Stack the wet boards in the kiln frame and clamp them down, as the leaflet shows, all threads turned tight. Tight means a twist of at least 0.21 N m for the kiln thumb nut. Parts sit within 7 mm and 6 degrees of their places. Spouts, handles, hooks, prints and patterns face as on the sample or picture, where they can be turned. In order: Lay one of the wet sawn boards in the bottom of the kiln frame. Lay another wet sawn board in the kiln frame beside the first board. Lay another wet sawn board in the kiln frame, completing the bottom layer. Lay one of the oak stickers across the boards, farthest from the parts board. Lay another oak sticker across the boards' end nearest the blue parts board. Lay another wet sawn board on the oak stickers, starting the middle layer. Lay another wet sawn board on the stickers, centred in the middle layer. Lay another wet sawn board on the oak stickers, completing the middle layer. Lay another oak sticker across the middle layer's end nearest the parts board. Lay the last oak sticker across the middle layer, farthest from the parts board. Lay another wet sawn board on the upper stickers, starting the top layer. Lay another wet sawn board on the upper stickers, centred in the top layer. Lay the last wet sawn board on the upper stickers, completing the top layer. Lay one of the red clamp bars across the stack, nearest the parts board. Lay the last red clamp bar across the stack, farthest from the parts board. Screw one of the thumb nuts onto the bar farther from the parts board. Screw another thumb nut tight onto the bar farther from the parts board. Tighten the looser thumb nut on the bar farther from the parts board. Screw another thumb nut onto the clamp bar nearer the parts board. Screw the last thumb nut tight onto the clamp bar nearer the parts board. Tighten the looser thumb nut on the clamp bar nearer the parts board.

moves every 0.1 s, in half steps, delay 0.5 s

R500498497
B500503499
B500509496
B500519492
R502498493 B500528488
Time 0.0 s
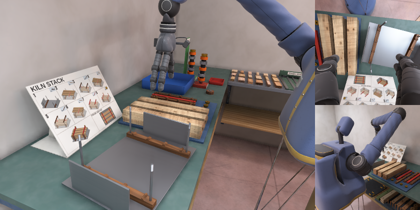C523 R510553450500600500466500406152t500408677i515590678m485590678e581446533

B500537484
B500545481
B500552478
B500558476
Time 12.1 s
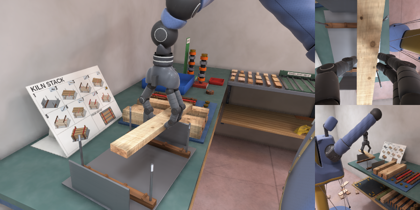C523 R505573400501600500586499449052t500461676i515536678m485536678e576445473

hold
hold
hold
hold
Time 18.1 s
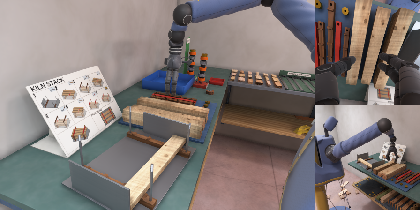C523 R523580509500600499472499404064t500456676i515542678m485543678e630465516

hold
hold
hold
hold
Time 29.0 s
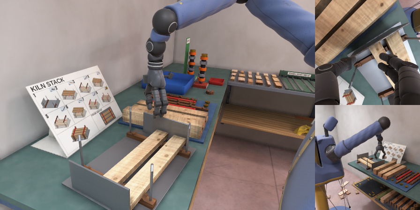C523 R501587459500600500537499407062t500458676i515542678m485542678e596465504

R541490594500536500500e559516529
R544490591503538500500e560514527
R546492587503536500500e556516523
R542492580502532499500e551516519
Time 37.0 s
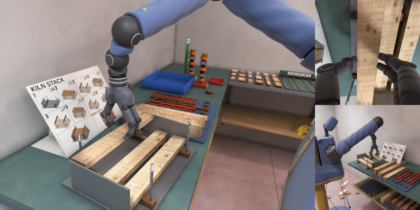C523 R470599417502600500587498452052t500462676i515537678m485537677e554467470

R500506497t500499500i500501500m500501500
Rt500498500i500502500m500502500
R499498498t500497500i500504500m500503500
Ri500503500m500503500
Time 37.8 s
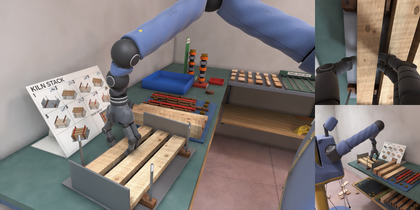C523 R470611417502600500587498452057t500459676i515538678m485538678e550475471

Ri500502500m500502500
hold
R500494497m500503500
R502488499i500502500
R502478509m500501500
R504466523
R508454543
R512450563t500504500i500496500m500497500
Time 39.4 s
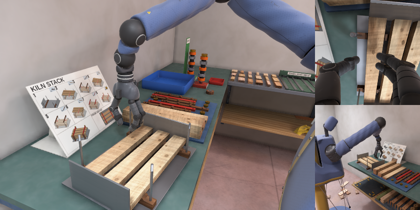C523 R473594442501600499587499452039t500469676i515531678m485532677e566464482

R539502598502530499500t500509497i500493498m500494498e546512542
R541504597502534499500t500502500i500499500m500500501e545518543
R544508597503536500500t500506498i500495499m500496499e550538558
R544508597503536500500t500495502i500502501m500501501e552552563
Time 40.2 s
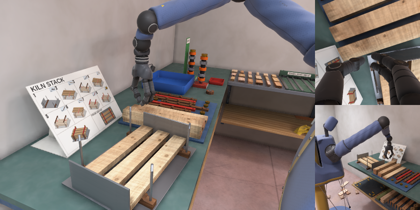C523 R487588485501600500568499426016t500481675i515520677m485521677e590465501

R544508597503534500500e540524529
R544508600503534500500e536526527
R544510600500536500500e532528525
R544508597500536500500e530526522
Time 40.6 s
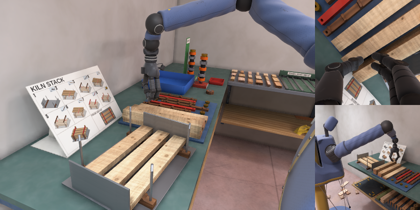C523 R496591508501600499545499411021t500477677i515521678m485521678e601472511

R545508596503534500500
R550508595503532500500
R552508595503530500500
R555508592503530500500e523524517
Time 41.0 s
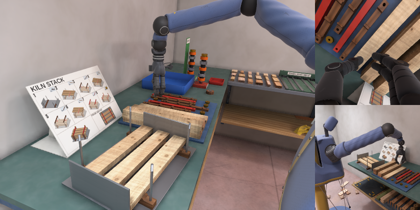C523 R505594530500600499520499402021t500477677i515521678m485522678e610477517

R556508589502528499500e520522514
R557508591502526499500e520526514
R556510589503526500500e515528514
R552508582503526500500e512526511
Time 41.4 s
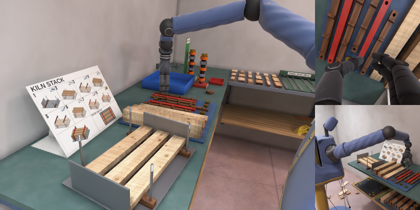C523 R515596551500600499496499400021t500477677i515521678m485522678e618482522

R545506567503520500500
R535504549502516499500
R520500530502510499500
R509496513
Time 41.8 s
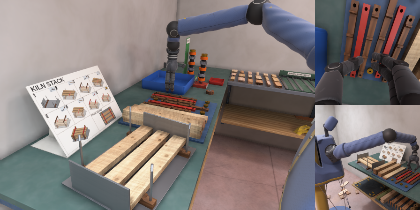C523 R527599571500600499476499403021t500477677i515521678m485522678e624486525

R503496503501502502500
R502496499
hold
hold
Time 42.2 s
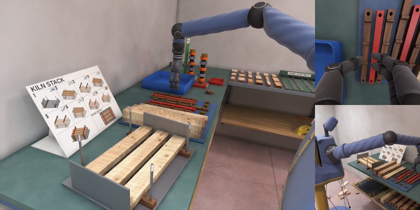C523 R534601584500600499464499407021t500477677i515521678m485522678e626489526

hold
hold
hold
R500502497
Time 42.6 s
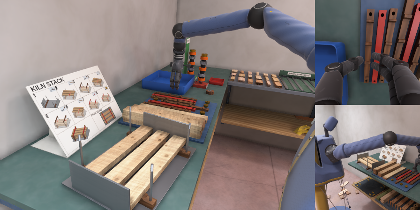C523 R535600584499600500463499407021t500477677i515521678m485522678e627489526

R500514497
R499534496
R499550496
R502552496
R502540496
R500522497e494534508
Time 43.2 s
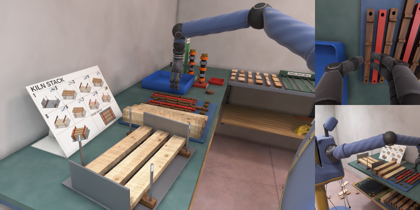C523 R535602584499600500463499407021t500477677i515521678m485522678e626490527

R500506497e495530507
hold
Rt500496500i500505500m500504500
R499496496t500491500i500509500m500509500
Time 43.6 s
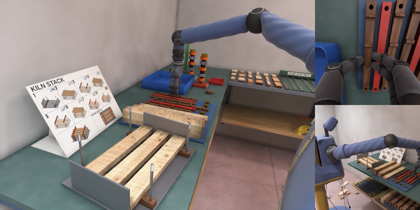C523 R534613584500600499463499407021t500477677i515521678m485522678e626496528

R499496493t500492500
R498496491i500507501m500508500
R498496491m500506500
R498496491
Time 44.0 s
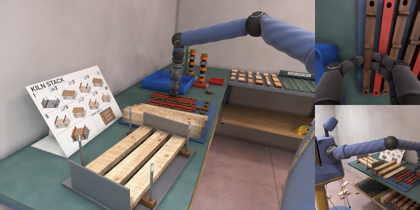C523 R534614584499600500463499407023t500477677i515522678m485522678e626499529

R499498493
R499498493i500502500
R499498493
Ri500502500
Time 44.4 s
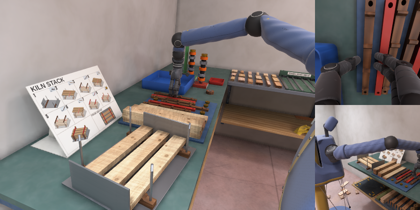C523 R534614584499600500463499407038t500469677i515529678m485530678e626499529

hold
R502498496m500501501
R502498496500500500500
Rm500500501
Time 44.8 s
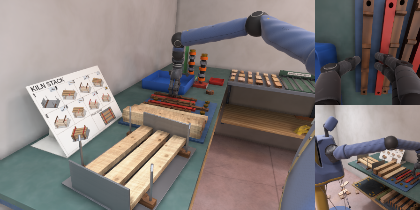C523 R534614583499600500463499407039t500469677i515530678m485531678e627499529

hold
Ri500499500
R500496497
Rm500499500
hold
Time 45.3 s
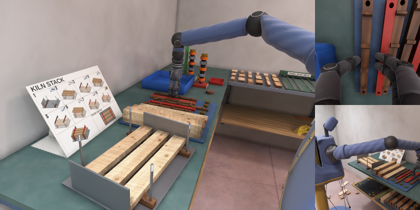C523 R534614582499600499463499407040t500469677i515531678m485531678e627499529

hold
R502496499t500501500m500499500
R503496503t500507498i500496499m500495498
R504496505t500504500i500497500m500496500
R503496503t500505499i500496499m500495499
R503498500t500512497i500490498m500490498
R502502499t500502500i500499500m500499500
R500506497t500497501i500501501
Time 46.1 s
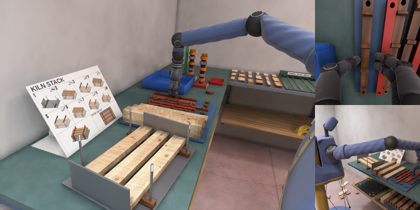C523 R534614583499600499463499407037t500470676i515530678m485530678e627499529

R500508497
R500506497i500502501
R500504497t500503500i500497500m500497500
Rt500504500i500490500m500496500
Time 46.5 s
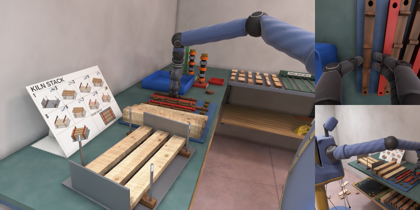C523 R534615584499600499463499407019t500480674i515522676m485522677e627499529

R502500496i500495500
Rt500504500i500495500m500496500
Rt500499500i500501500m500496500
Rm500496500
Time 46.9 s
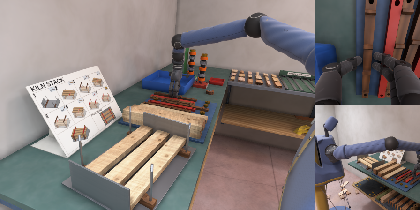C523 R534617584499600499463499407029t500474676i515526678m485525678e626500529

Rt500504499i500496499m500498500
Rt500513496i500490497m500493497
R500498497t500521492i500484494m500487495
R500492494t500522491i500483494m500485494
R498478489m500485494
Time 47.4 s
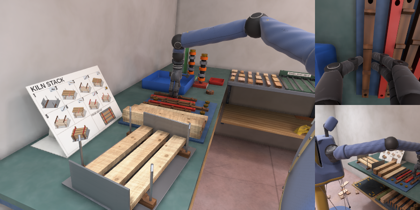C523 R534617584499600500463499407022t500476676i515521678m485520678e626500529

R496462483m500484494
R490454464
R483452443i500483493
R478458422
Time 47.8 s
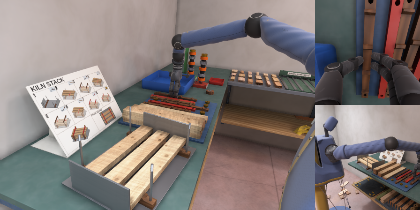C523 R534617584499600500463499407018t500478676i515519678m485519678e626500529

R473464407500502500500e499482496
R469468400e495480494
R467470397497502500500e489484494
R468470398e486488493
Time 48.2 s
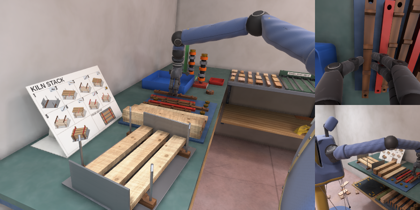C523 R533610579499600500463499407018t500478676i515519678m485519678e629496529

R468470395497502500500e484490493
R470470394e481490493
R469470397e478488493
R468470398e472484489
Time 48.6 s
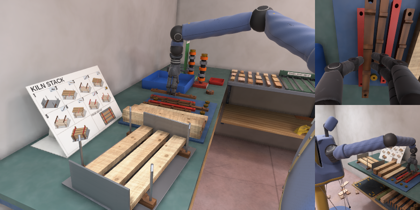C523 R527603559499600500462500407018t500478676i515519678m485519678e630491528

R467470397498502501500e466462479
R468472395e462458474
R470470394497502500500e463472479
R469472397e462486483
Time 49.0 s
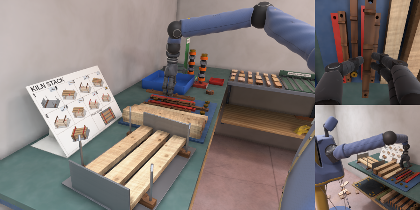C523 R521597537499600500461499408018t500478676i515519678m485519678e627487526

R468470398497502500500e460488484
R469472397e456488482
R468472395498502501500e454470471
R467474397498504501500e450456461
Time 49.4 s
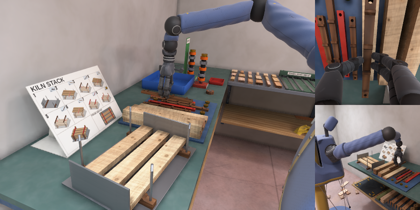C523 R514592515499600500460499408018t500478676i515519678m485519678e620479521

R467472397e449466462
R468474395499504498500e450482469
R468476398497504500500e448490471
R465476398498504501500
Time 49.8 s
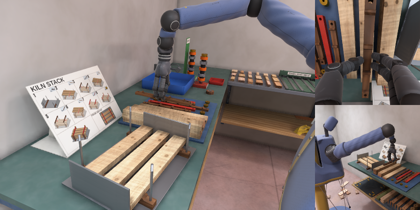C523 R508587496499600499459499409018t500478676i515519678m485519678e613476518

R467476397
R467476394497502500500
R468478395497504500500e443492462
R468484395e442490457
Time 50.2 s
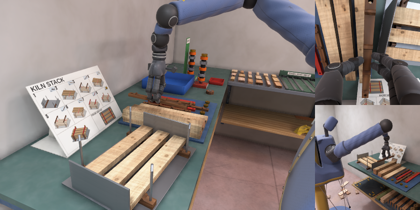C523 R501581471499600499456499410018t500478676i515519678m485519678e600467507

R468490395e440496454
R467494394e437502454
R468498395498502501500e436504453
R467498394e436506450
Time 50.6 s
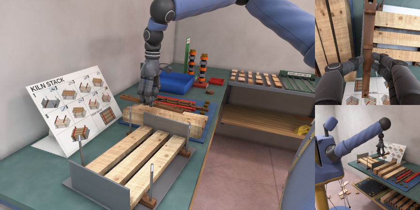C523 R494577450499600498454498411018t500478676i515519678m485519678e587464499

R468500395e436508447
R468498395e438508443
R468498395e438510440
R469500397500502500500e441510437
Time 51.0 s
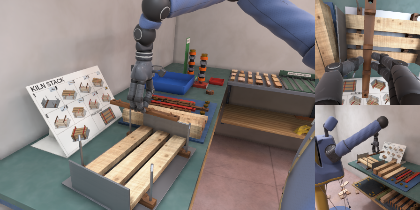C523 R487576427499600498453498412018t500478676i515519678m485519678e574462488

R470500404e447508438
R475498419e457508450
R481498438498500501500e467506462
R490498461
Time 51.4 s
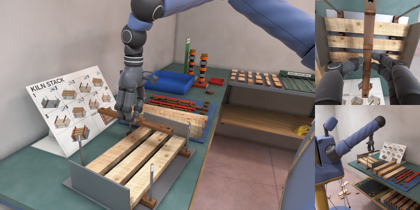C523 R480576405499600498452497412018t500478676i515519678m485519678e560463474

R496498480
hold
hold
hold
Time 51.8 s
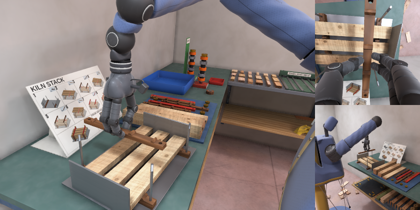C523 R474576386499600498451498413018t500478676i515519678m485519678e551464462

hold
hold
hold
hold
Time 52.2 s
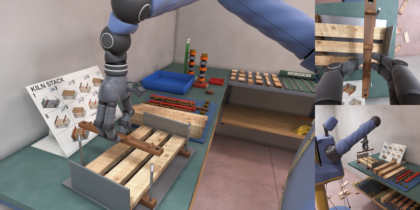C523 R473576383499600497451497413018t500478676i515519678m485519678e550464461

R502500499
hold
hold
hold
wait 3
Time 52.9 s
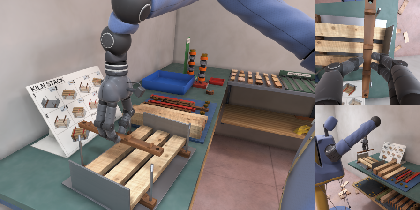C523 R473577383499600497451497413018t500478676i515519678m485519678e550464461

R498498491
R495500485
R491506474
R487512466
R489516472
R494518484
R498518491500502503500t500520492i500483494m500483493
R500516497
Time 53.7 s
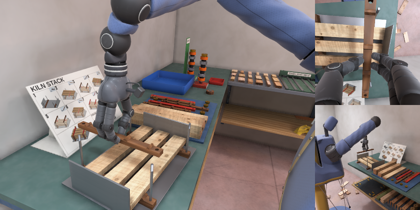C523 R472577381499600497451497413018t500478676i515519678m485519678e548465459

R502510499
R502504499
R500500497
hold
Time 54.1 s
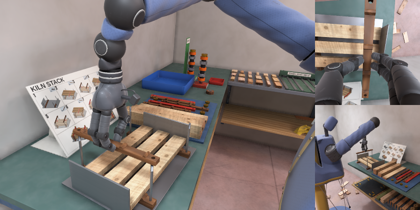C523 R470581377499600497451497413018t500478676i515519678m485519678e545468456

hold
hold
R502504499
R502512499
